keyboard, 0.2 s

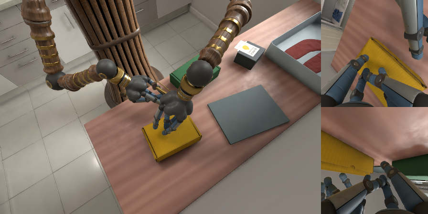R -59 705 397, 72 66 -20, 60 -46 65, 0, tips 0 26 161, 32 5 190, -1 35 190, -32 3 190. L -40 664 266, -46 86 -24, -32 9 94, 0, tips 0 -28 160, 31 -5 189, -1 -36 190, -32 -2 190. Base. Camera 1575, -7 89 46, 100 8 0

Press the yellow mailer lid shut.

L> a1 f8 w1 ring 0 -1 0
